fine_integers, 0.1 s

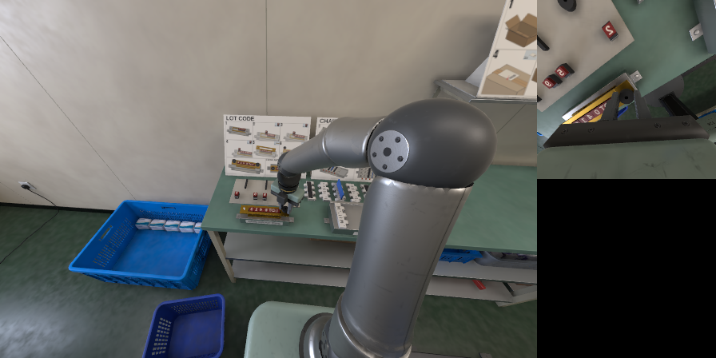R 433 130 81, 0 0 -100, -49 -87 0, 26. Camera 14 158 652, 71 7 -70, 9 -100 0
43297,13036,8142,30384,-7918,-17,2602

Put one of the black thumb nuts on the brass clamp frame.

43398,13049,8043,27503,-15155,-23,0
